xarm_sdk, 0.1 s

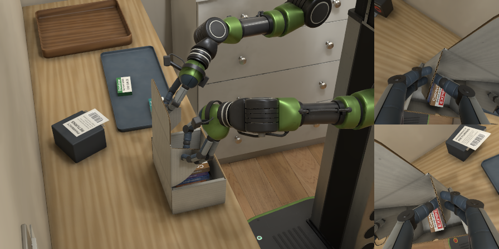R 497 -114 197, 61 6 -79, -34 -88 -33, 0, tips 0 1 141, 12 15 145, -12 21 145. L 520 50 197, 57 -24 -78, 7 -94 34, 0, tips 0 -3 141, 12 -16 145, -12 -24 145. Base. Camera 914 980 1114, -30 -71 -64, -91 41 -2
right.set_servo_cartesian([497.1, -114.0, 196.9, -157.1, -31.3, -33.6])
right.set_gripper_position(0)
right.move_thumb(0.0, 0.9, 141.3)
right.move_index(11.5, 14.6, 145.1)
right.move_middle(-11.5, 21.5, 145.4)
left.set_servo_cartesian([519.6, 50.5, 196.5, 156.6, -31.3, 17.0])
left.set_gripper_position(3)
left.move_thumb(0.0, -2.6, 140.7)
left.move_index(11.5, -16.5, 145.1)
left.move_middle(-11.5, -23.8, 145.3)
base.move(0.0, 0.0, 0.0)

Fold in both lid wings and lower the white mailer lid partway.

right.set_servo_cartesian([482.2, -108.2, 187.3, -154.2, -31.5, -39.1])
right.move_thumb(0.0, 10.9, 136.1)
right.move_index(11.5, 1.6, 141.1)
right.move_middle(-11.5, 12.1, 143.0)
left.set_servo_cartesian([504.8, 46.7, 187.0, 153.6, -31.7, 25.1])
left.set_gripper_position(0)
left.move_thumb(0.0, -11.5, 136.4)
left.move_index(11.5, -3.4, 140.9)
left.move_middle(-11.5, -15.4, 143.3)
base.move(0.1, 0.1, 0.0)
